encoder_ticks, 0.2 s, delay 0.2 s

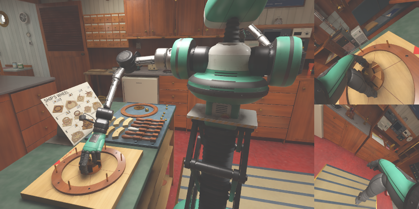R joints 91 0 -47 61 36 -101 41, 595 15 472, 0 0 -100, 100 0 0, 96, tips 15 -12 123, 21 106 124, 4 106 125, -13 107 122, -28 104 102. L joints 109 92 109 100 -63 -15 -17, -400 476 54, -7 6 -100, 97 23 -6, 87, tips 14 8 124, 24 -94 126, 6 -93 126, -10 -43 56, -22 -41 51. Torso joints 374. Base. Camera -876 -70 558, 85 40 -34, 42 -91 -2
3085,2049,1519,2747,2461,896,2509,96,15,-12,123,21,106,124,4,106,125,-13,107,122,-28,104,102,3292,3097,3283,3185,1329,1882,1858,87,14,8,124,24,-94,126,6,-93,126,-10,-43,56,-22,-41,51,374,0,0,2048

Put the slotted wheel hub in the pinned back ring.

3084,2050,1519,2745,2461,898,2507,96,15,-12,123,21,106,124,4,106,125,-13,107,122,-28,104,102,3293,3095,3282,3192,1351,1880,1837,71,15,-10,127,22,-82,127,6,-80,125,-11,-43,56,-21,-41,51,374,0,0,2048
